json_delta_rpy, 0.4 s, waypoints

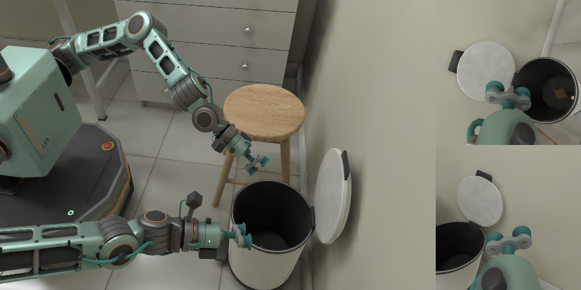R 751 -291 557, 96 21 -19, 28 -78 56, 40. L 768 -79 527, 79 -36 -49, -55 -7 -83, 40. Camera 736 -585 1149, -11 67 -73, 99 16 0

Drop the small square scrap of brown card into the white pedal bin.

{"right": {"position": {"x": 0.1, "y": 0.0, "z": -0.3}}, "left": {"position": {"x": -10.3, "y": 4.2, "z": 11.2}, "rotation": {"roll": 0.0, "pitch": 0.3, "yaw": -0.1}}}
